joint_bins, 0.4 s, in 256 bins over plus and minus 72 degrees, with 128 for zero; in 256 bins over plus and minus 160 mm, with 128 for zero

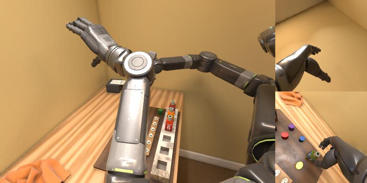R joints 112 19 -96 74 89 -57 22, 636 4 140, -1 0 -100, 80 60 -1, 49, tips 15 15 124, 24 78 126, 6 79 125, -10 41 66, -22 39 60. L joints 103 59 -54 113 20 -56 60, 603 275 488, 94 0 -34, -34 0 -94, 96, tips 15 12 123, 21 -106 124, 4 -106 125, -13 -107 122, -28 -104 102. Torso joints 172. Camera 199 528 574, 55 -68 -49, -78 -62 -2

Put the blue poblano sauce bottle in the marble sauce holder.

122 129 126 130 122 133 129 130 128 128 128 128 128 128 128 128 128 128 128 128 128 128 128 128 128 128 128 128 128 128 255 128 128 128 128 128 128 128 128 128 128 128 128 128 128 128 128
